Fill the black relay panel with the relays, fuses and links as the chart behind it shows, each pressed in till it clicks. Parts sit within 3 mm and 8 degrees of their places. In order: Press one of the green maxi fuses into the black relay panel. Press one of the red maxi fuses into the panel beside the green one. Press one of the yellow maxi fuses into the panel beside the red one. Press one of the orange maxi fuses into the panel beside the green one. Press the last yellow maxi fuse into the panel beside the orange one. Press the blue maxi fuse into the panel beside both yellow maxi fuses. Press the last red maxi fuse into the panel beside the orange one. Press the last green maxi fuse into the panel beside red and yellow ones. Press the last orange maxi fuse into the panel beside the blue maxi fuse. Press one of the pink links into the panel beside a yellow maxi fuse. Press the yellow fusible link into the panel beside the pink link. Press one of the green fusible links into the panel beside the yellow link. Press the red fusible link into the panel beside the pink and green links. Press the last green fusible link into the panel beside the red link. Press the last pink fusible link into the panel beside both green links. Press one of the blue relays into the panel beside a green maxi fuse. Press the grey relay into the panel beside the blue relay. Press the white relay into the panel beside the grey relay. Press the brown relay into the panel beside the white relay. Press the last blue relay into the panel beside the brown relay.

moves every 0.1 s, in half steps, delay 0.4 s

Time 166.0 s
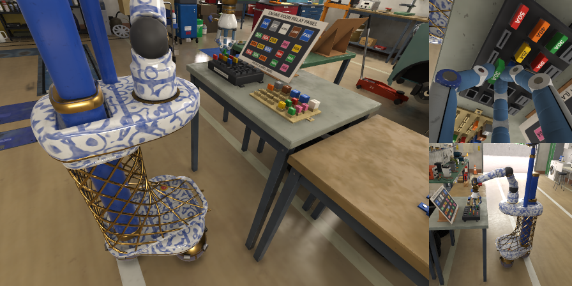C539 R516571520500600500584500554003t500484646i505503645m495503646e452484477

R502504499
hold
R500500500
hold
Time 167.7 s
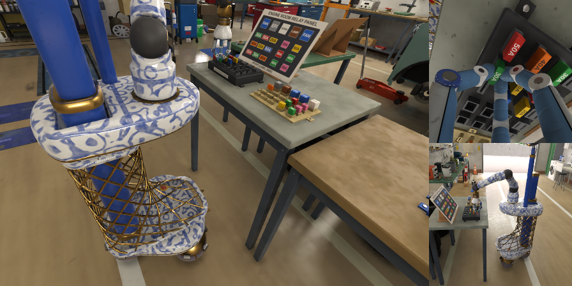C539 R514582524500600501584499554002t500484645i505503645m495503645e452489482

hold
hold
R501498502t500521488i475485479m525485478
R501496502t500515493i482489487m519488486
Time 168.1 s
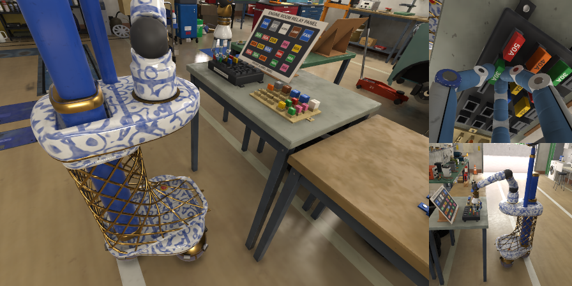C539 R513582524500600501584500554002t500484645i505503645m495503645e452489481

Rt500511495i487492491m514491491
Rt500508496i490494493m511493493
Rt500507497i492495495m509495495
Rt500506498i494496497m507496496
Rt500499500i501500500m499500500
Rt500499500
Rt500498500i501500500m499500500
Rt500498500i501500500m499500500
hold
Rt500498500i501500500m499500500
Rt500499500
Ri501501500m499500500
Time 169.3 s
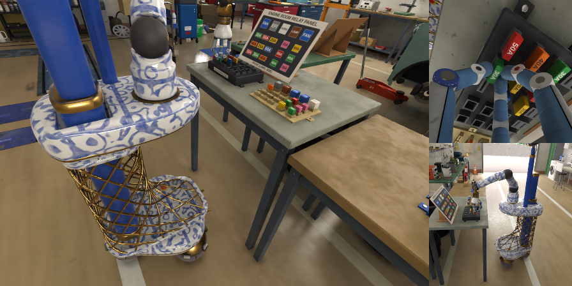C539 R514581524500600501584499554009t500480647i508505646m493504647e452488481

Rt500501500
hold
Ri501501500m499500500
hold
Rt500499500
R502496499i501500500m499501500
R502484499
R503472498e497494495
R515468486m499500500e502492492
R529470470m499500500
R546478452t500499500
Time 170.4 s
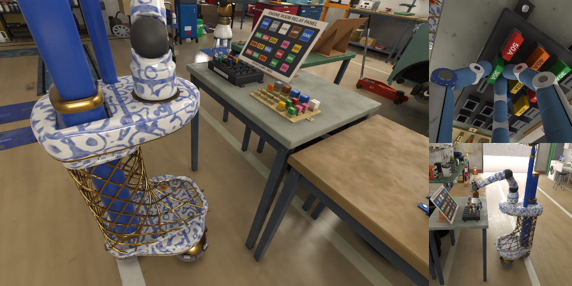C539 R514581524500600501584499554013t500478647i510506646m491505647e452488481

R559488440498500501500
R566496433
R566498433e542496495
R567500430e542498495
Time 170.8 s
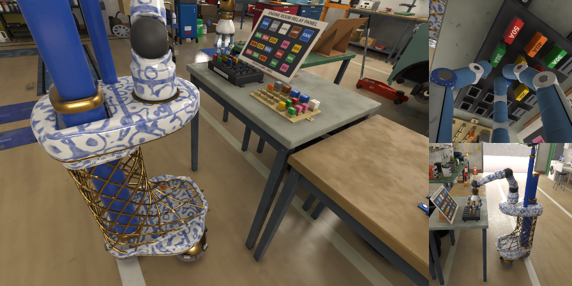C539 R517575521500600501584499554014t500478647i510506646m490506647e453486479

R568500431e546500495
R570500430
R570500430
R568500431
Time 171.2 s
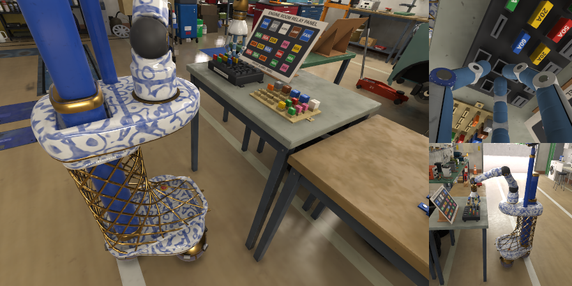C539 R531573507499600501584500554015t500477647i510506646m490506647e461483476

R568500431e553508490
R568500431e553514490
R568504431499500498500
R561516436
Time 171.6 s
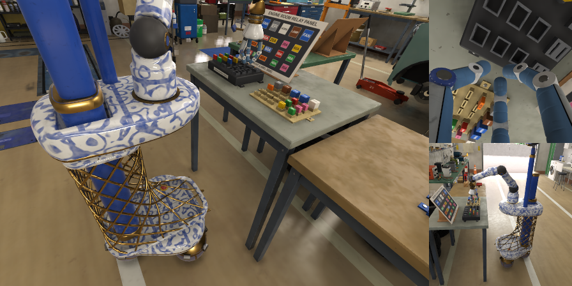C539 R546574492499600501584500554015t500477647i510506646m490506647e473483474

R555528444
R539540461
R521548477
R510544489
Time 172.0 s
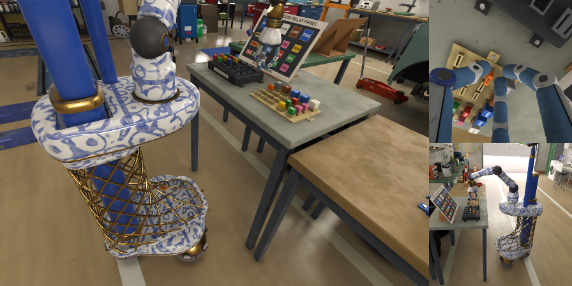C539 R561574477499600500584500554015t500477647i510506646m490506647e485486471

R502540496e508520514
R500530500e503516512
R498522501
R499510498
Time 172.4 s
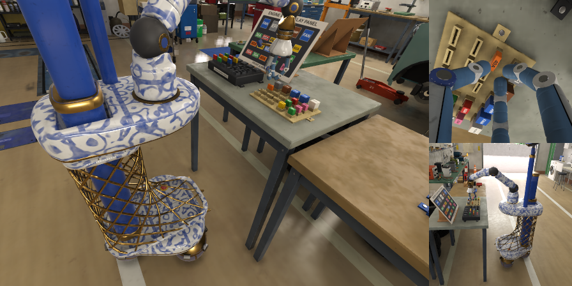C539 R570582468500600500584500554015t500477647i510506646m490506647e495490470

hold
R500500500
hold
Rt500503500i498499500m503499500
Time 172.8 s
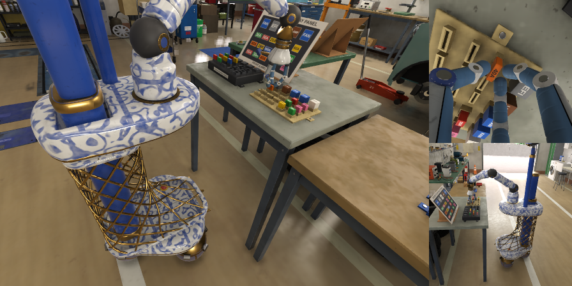C539 R571589468500600500584500554015t500477647i510506646m490506647e497494472

Rt500506500i496498500m505497500
hold
Rt500506500i496497500m505497500
Rt500502499i499499499m502499499
Rt500512494i486492491m515491490
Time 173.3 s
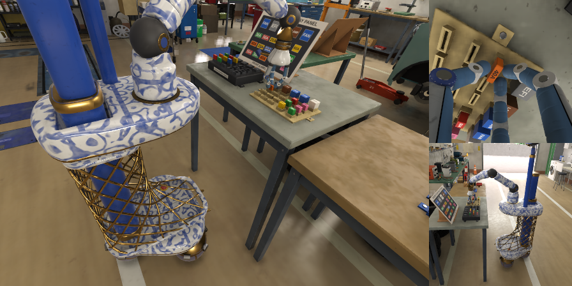C539 R571590468500600500584500554014t500478647i510506646m490506647e497494472

Rt500522487i475485479m526484477
R497500499t500529482i468481470m533480468
R497498499t500527483m532481469
R500488500
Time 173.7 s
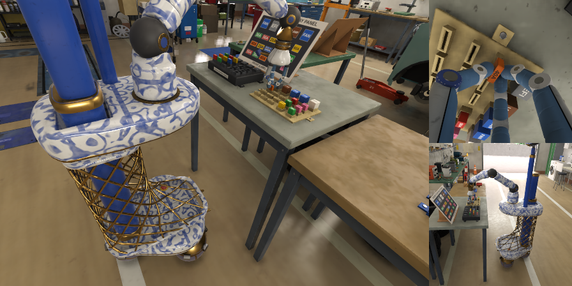C539 R571590468500600500584500554007t500482648i508505647m493504648e497494472

R500476500
R500462500
R498450501
R490436511
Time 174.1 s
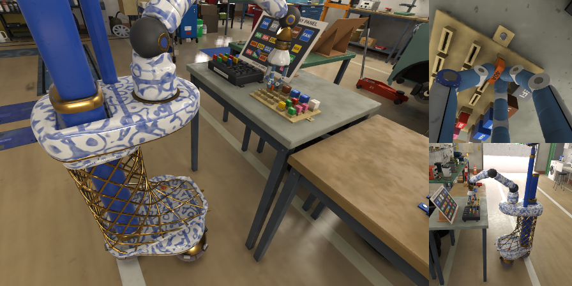C539 R570590468500600500584500554003t500484646i505503645m495503646e497494472

R478428521
R458442538e449474506
R441462556
R433482566
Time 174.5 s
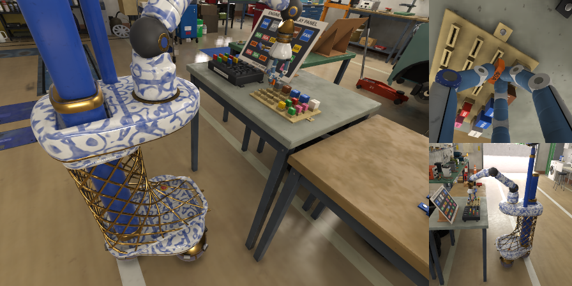C539 R570582468500600500584500554003t500484646i505503645m495503646e495490470

R430494565
R430500565e440492514
R429500568e441496516
R429500568e444496512
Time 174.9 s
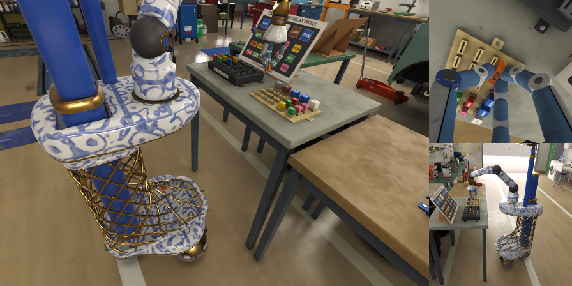C539 R562570476501600500584499554003t500484646i505503645m495503646e484484470

R430500565e448496507
R428500566e449500506
R428500566e450502507
R435504562e458504508
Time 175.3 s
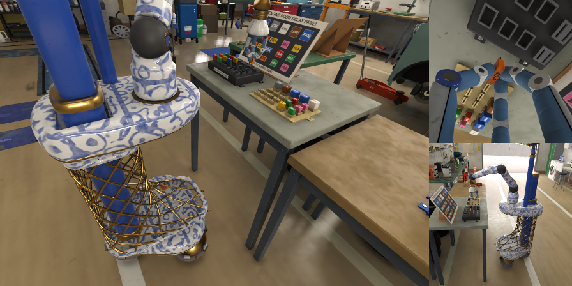C539 R548569488501600500584499554003t500484646i505503645m495503646e471481473

R441510556e463508509
R454520543502500499500
R470528531
R483530515
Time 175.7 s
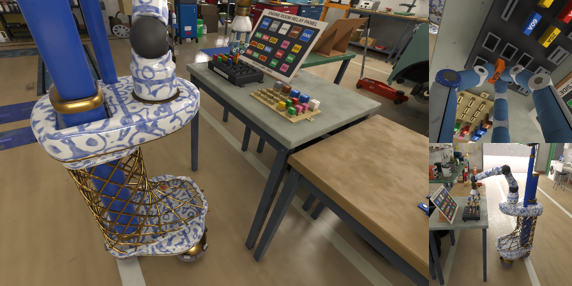C539 R530569505501600500585500553003t500484646i505503645m495503646e459481474

R496526505
R500514500
hold
hold
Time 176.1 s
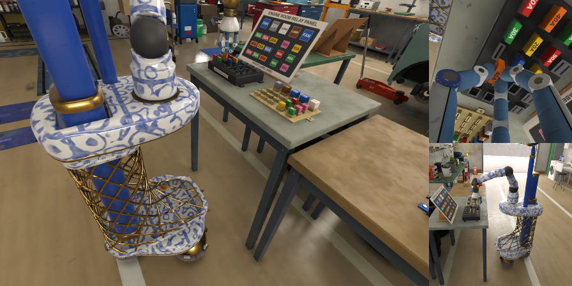C539 R519573514501600500584499554003t500484646i505503645m495503646e453483477

hold
hold
R500506500499500503500
R500512500
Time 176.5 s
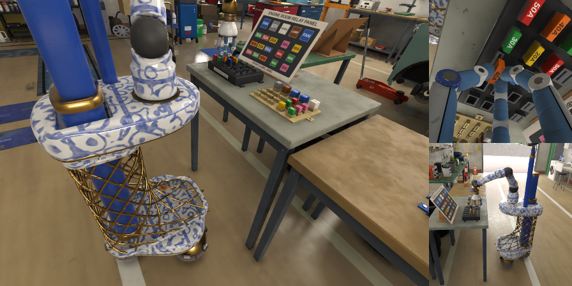C539 R519577515501600501584499554003t500484646i505503645m495503646e453484478

R500514500
R499516498
R499518498
R500522500
R500524500
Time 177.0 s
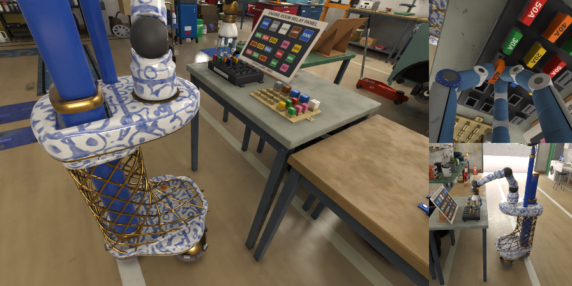C539 R519578515500600500585500553003t500484646i505503645m495503646e454485478

R500524500i470482472
R500520500
R500516500
R500506500
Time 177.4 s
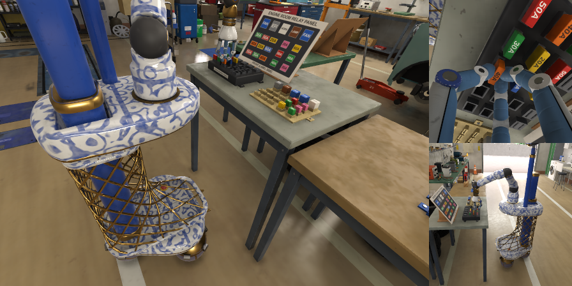C539 R519581515500600500585500553002t500485645i505504645m495503646e454486479

R500498500e494504501
R500498500
R500498500500502500500
hold
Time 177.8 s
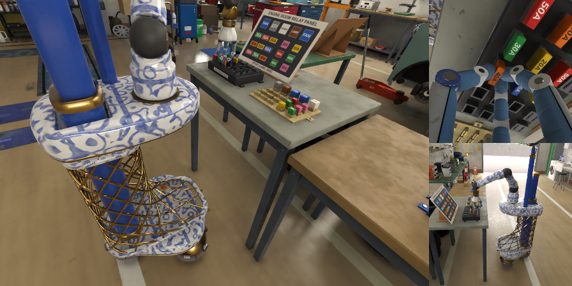C539 R519582515500600501584500553002t500485645i505504645m496504646e455487480

hold
hold
hold
hold
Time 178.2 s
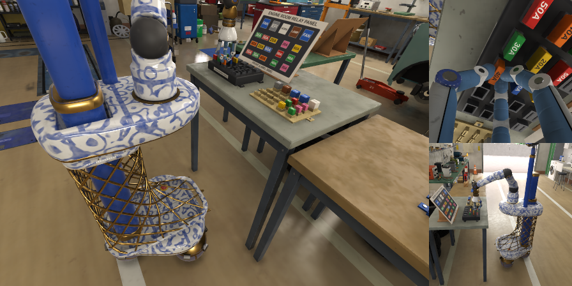C539 R519582515500600500585500553002t500485645i505504645m496504646e454487480

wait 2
R501496502t500521488i475485479m526484477
R504494502t500515493i482489487m520488485
Rt500511495i487492491m515491490
Rt500509496i490494493m511493492
Rt500508497i492495495m509494494
R500496500t500506497i494496496m507495495
Rt500499500i502501501m499500500
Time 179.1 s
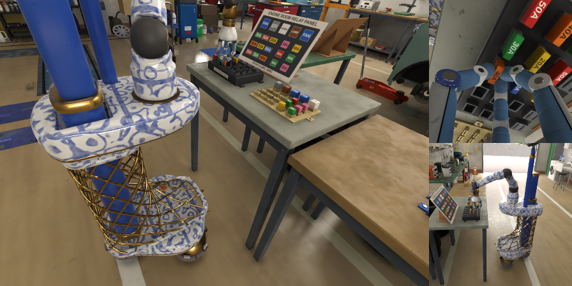C539 R519582515499600500585500553003t500483646i505503646m495503646e454487480

Rt500499500
Rt500498500m499500500
Rt500498500i501501500m499500500
hold
Rt500498500
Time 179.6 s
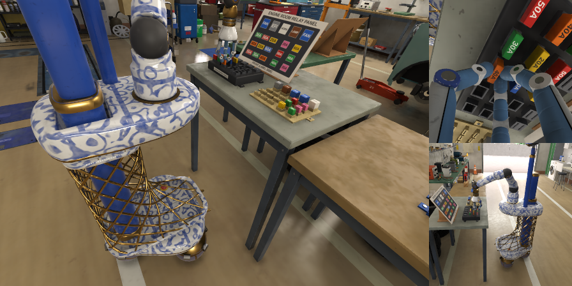C539 R519581515500600500585500553007t500481647i507504646m494504647e454487480

Rm499501500
hold
Rt500498500
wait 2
Rt500498500
hold
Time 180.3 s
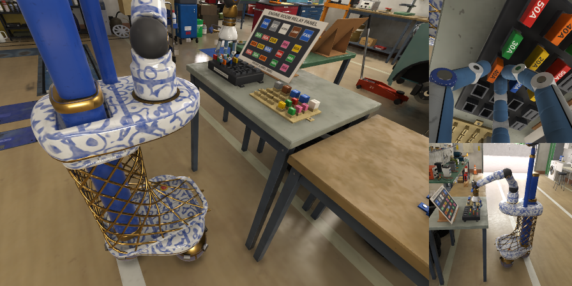C539 R519581515500600500585500553012t500478647i508505647m492505647e454487480

R500498500
R502486499t500498500
R504472495
R515466483
R529468468t500498500
R545478448
R556490434e533488489
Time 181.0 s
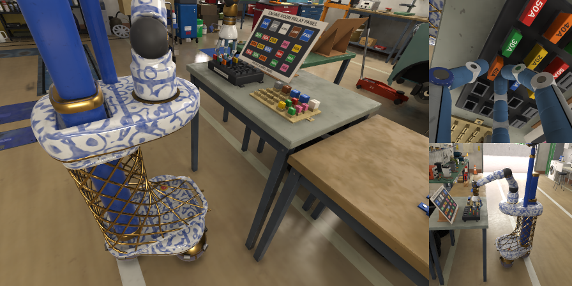C539 R519579515499600500585500553015t500474647i508505647m492505647e454486479

R562496426e539492490
R565498424e545494488
R567500423e547496489
R565500424499498498500e549498488
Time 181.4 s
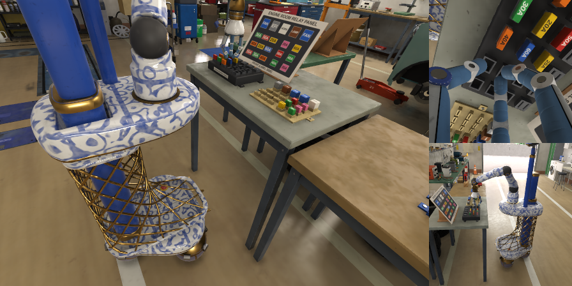C539 R527574507500600500585500553016t500472647i508505647m492505647e458482476

R565500424e551500487
R565500424e554504488
R567500423e557506486
R567500423e558508483
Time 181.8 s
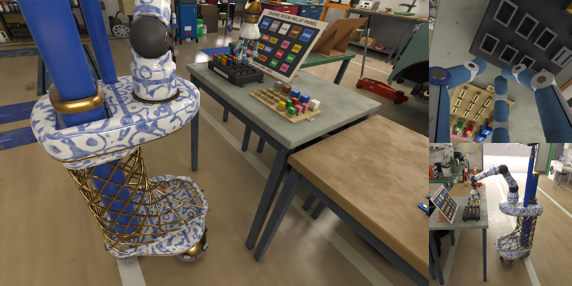C539 R542573490499600500585500553016t500471647i508505647m492505647e467481473

R567500423e559510482
R565498424e560512479
R567498423e562516475
R565500424502500499500e561518473
